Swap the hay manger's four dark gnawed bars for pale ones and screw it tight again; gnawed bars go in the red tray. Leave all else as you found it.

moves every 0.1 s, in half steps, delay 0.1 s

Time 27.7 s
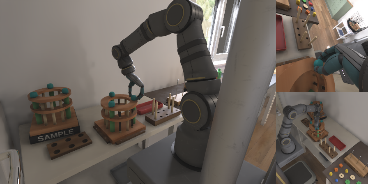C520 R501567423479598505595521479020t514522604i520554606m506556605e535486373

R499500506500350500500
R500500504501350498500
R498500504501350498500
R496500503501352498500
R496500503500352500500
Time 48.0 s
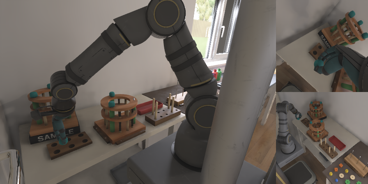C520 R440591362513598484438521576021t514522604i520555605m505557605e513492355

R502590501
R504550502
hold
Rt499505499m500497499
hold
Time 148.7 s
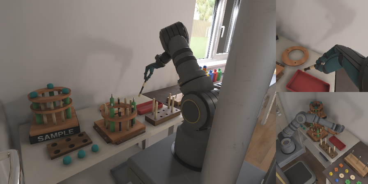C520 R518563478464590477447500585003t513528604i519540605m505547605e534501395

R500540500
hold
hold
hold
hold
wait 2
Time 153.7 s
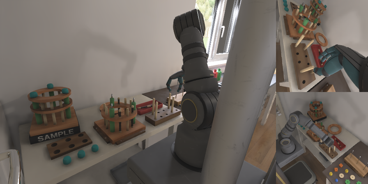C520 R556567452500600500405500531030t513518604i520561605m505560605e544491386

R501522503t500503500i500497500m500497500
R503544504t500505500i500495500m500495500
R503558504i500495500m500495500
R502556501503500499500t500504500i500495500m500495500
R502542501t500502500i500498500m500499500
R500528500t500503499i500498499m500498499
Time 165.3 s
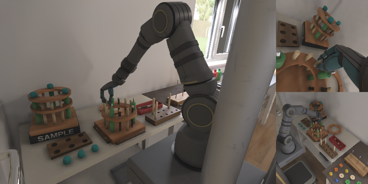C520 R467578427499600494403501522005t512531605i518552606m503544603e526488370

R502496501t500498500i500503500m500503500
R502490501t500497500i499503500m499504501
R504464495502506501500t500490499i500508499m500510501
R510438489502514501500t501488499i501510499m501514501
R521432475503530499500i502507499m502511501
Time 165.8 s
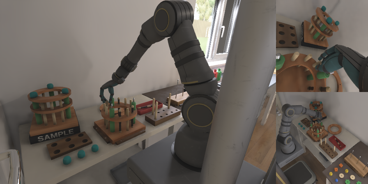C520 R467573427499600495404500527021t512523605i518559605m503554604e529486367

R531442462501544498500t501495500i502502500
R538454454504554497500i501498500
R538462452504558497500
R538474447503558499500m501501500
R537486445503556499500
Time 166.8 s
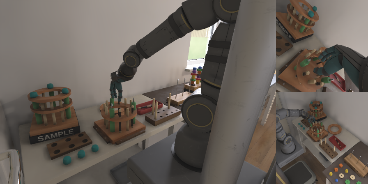C520 R483564405500600500447500585030t513518605i520561605m506561605e556480344

hold
R504504497
hold
hold
hold
R501524503t500506499i500496500m500496500
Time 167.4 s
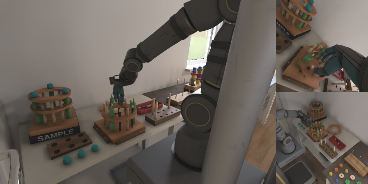C520 R485565403500600500453500588030t513518605i520561605m506561605e556480343

R501546503
R501560503t500506500i500496500m500496500
R499556502i500496500m500495500
R500544500t500503500i500496500
R500530500t500504500i500496500m500495500
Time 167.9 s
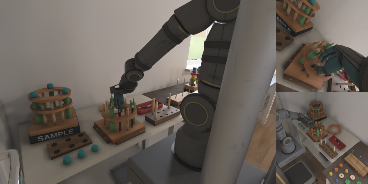C520 R485575403500600500453500588019t513524605i520555605m506555605e551480346

Rt500504500i500496500m500495500
Rt500504500i500496500m500495500
Rt500504500i500496500m500495500
Rt500505500i500495500m500495500
Rt500499500i500495500m499500500
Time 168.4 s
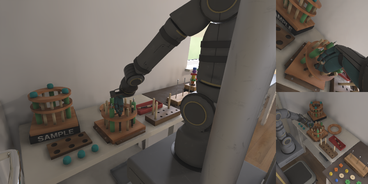C520 R485577403500600500453500588007t513529605i520549605m506549606e549480348

Rt500499500i500495500m500501500
Ri500495500
Rt500505499i500499500m500498499
Rt500507498i499499499m500496499
hold
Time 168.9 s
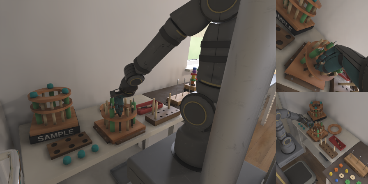C520 R485577403500600500453500588005t513529605i520545606m505549605e549480348

Ri499499499
Ri500498499
hold
hold
hold
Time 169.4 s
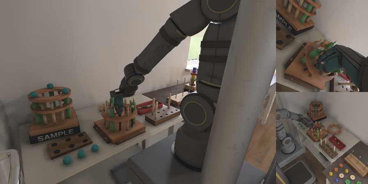C520 R485577403500600500453500588005t513530604i520545605m506549606e549480348

R501474503
R501442503
R501402503
R500374500
R500356500499498502500
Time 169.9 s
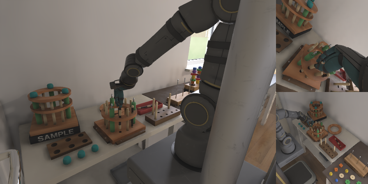C520 R485564404500600500453500588005t513530604i520545605m506549606e557480342

R503350504498496504500i500499500m500496498
R518360528495494506500t500505499
R534380558492492512500t500506499m499495498
R553420594491490514500
R567458620490488515500t500505499m499496498
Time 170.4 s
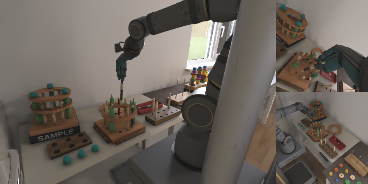C520 R489536411494600496449500586004t513530605i520545605m505549606e567482340

R575488635491488514500
R579500642491488514500i499499499
R581504643490488513500t499506498m500495498
R581506641489490515500
R580500638491490514500
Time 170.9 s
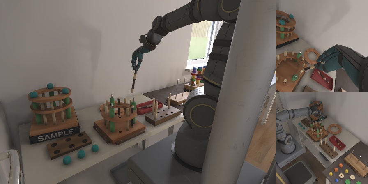C520 R504535436485598487442502582004t513530605i520545605m505548605e562481350

R575494635496490513500
R571498636498490514500
R571518636493488514500
R561562609490488517500
R546608575488488516500
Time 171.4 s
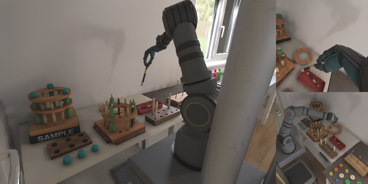C520 R520537466477595479435501576004t513530605i520545605m505549606e532491382

R526636539488490516500
R512644517490492513500
R505628504491494509500
R502604501
R501566498t499505499i500499500
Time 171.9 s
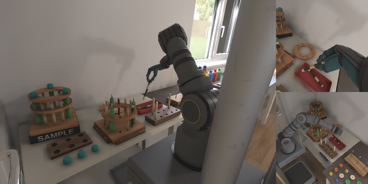C520 R523563471470591471430500572004t513530605i520545605m505549606e534501395

Rt499504499m500496498
R500510500
hold
hold
hold
hold
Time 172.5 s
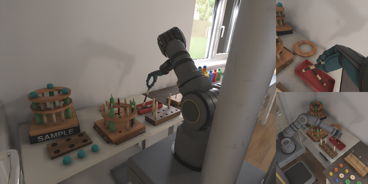C520 R523569471470591470430500572004t513530605i520545605m505548605e533504397

hold
R500498500
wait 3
R497530501
R495558502
R495572502e491528520
R500562504e493528519
R511548514e502532523
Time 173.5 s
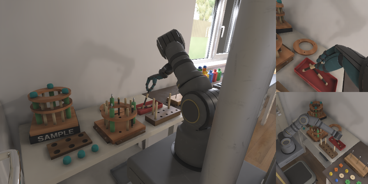C520 R522577471470591470430500572004t513530605i520545605m505548605e533508400

R526540525e515538529
R533536533e522542533
R536538535e524546534
R534542532
R531546528
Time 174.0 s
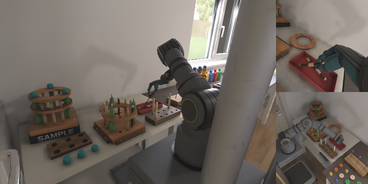C520 R527585476470591470430501572005t513530605i520545605m505548605e536514405

R527550526502502501500
R523552522
R520556518
R515556516
R508540511500500500500
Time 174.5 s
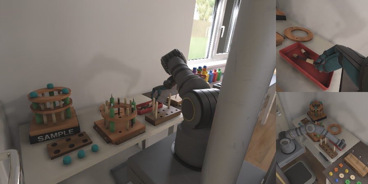C520 R533597481469591471431500572005t512529605i520545605m505549605e542526412

hold
R502504501
Rt501504499i500499500m500499500
Rt501500501m500501502
Rt501502501i500497501m500498502
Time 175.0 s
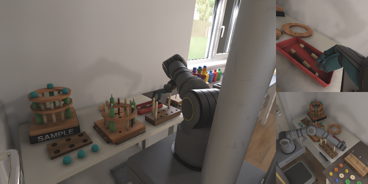C520 R534601482469591470431500572000t512534604i520544605m505545604e543529413

Rt500502501m500497501
Rt500503499i500499500m500498499
R500492500t500504498i499498499m500499498
R500460500501502498500t500498499i500504500m500504499
R500420500504504495500t500489501i501512501m500512501
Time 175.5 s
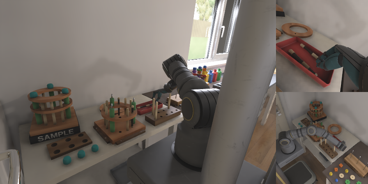C520 R534601482470591470431500572000t512536604i520543605m505544605e543527412

R498378499513512486500t500483501i501517500m500516501
R502354492520518476500i500515500
R517348475525524470500m500508500e446370408
R540362453525526466500e454376392
R573402426525526466500i500501500e471388384
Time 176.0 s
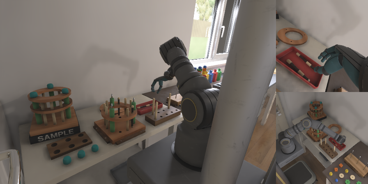C520 R535578482478596482438500578027t512520605i520560606m505559605e536509402

R592446409523524466500
R588490413515520474500
R568514433509514480500
R540518463
R518512484
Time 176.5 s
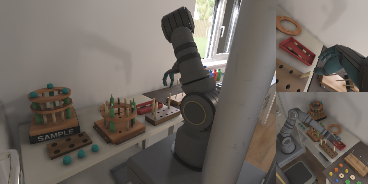C520 R552567465498600500452499588030t512518605i520561606m505561605e534489380

hold
hold
hold
R499502502t500502500i500498500m500499500
R499522502t500507500i500494500m500495500
R500544504i500494500
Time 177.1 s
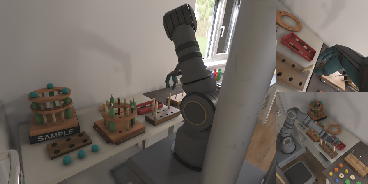C520 R554568464500600500452500588028t512519605i520560606m505560605e534489380

R500556504498500499500i500494500m500495500
R501554503t500503499i500497499m500498499
R500542500t501506498i499496499m500497499
R500528500t500500499i500499500m500498500
Rt500499500
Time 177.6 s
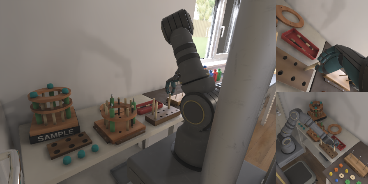C520 R554577465500600499452501588015t513526604i520553605m505555605e534492385

R499506502
hold
hold
hold
Rt500501500i499499500m499498500
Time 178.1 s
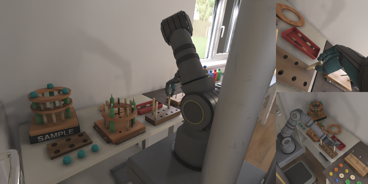C520 R554579465500600499452501588015t513526604i520553606m505553605e534493386

Rt499501501
Rm499498500
Rt500501500i499499500m499497499
Rt500503500i499498500
Rt501504500m499497499
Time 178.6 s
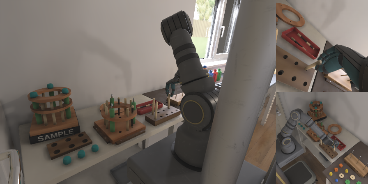C520 R554579465500600499452501588012t512527605i519552606m504551605e534493386

Ri499498500
Rt501504499i500497499m500498499
Rt500505499m501498499
R500500500i500497499
Rt499505499
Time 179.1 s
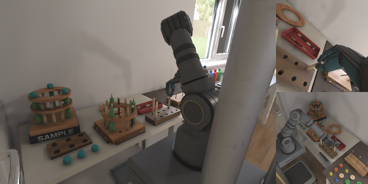C520 R554579465500600499452501588006t513530605i518549605m503549604e534493386

Rt499505499
Ri499499500
Rt499505499
R500484500
R500458500e498490481
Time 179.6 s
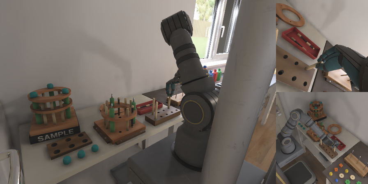C520 R554579465500600499452501588006t513531605i518549605m504550604e534493386

R500422500e500480467
R499388502e504472453
R499362502e512468448
R500350500e513470449
R491350491e515472445
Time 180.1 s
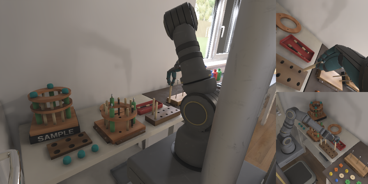C520 R554556465500600500452500588006t512531605i518549605m504550605e535487376

R472358475e522470431
R456388461499500502500e537468418
R449434454e545470420
R449474454e523480433
R448498455e478496449
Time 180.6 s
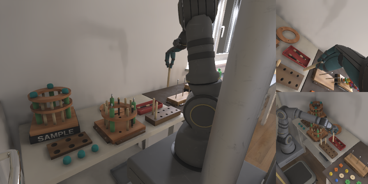C520 R547535458500600500453500588006t512531605i518549605m504550605e540482363

R442500450497500501500e435508456
R423498434e400522441
R405496415499500502500e386536419
R390496401
R384496396
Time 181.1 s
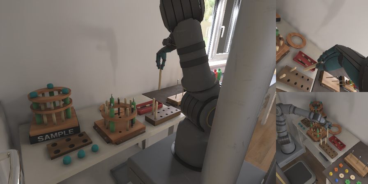C520 R531535445499600499453501588006t512531605i518549605m504550605e527484351

R384498396498498504500
R384500396
R384500396
R384502396
R384504396497500501500e495570400
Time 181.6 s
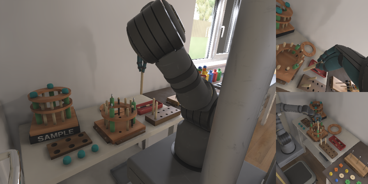C520 R506535422498600499452500588006t512531605i518549605m504550605e511498327

R388514400496500503500e508566409
R410546419
R435582442
R464594469499500502500
R484586488
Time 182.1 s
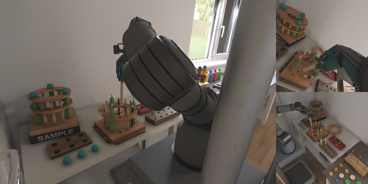C520 R486543404497600498452500588006t512531605i518549605m504550605e511513309

R498554499
hold
R503508504
hold
hold
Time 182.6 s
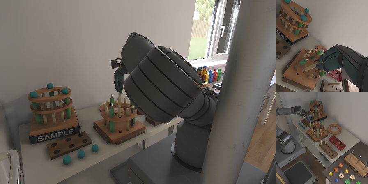C520 R485552403496600498452500588006t512531605i518549605m504550605e512516306

hold
hold
hold
R500500504
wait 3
R499500502497500496500
R499502502494500493500
R499506502
